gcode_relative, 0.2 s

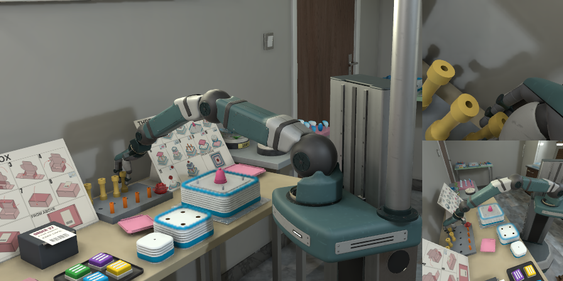R 467 -690 829, 7 -12 -99, 49 -86 13, 12, tips 15 31 125, 24 59 125, 7 57 126. Base. Camera 622 1074 1413, -26 -93 -25, -96 28 -5

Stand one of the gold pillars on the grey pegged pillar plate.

G91 G1 X0.0 Y0.0 Z0.0 A0.0 B0.0 C0.0 S0.0
M100 (thumb) 0.1 -4.2 0.1
M100 (index) -0.9 -3.2 0.1
M100 (middle) 0.0 3.5 0.2
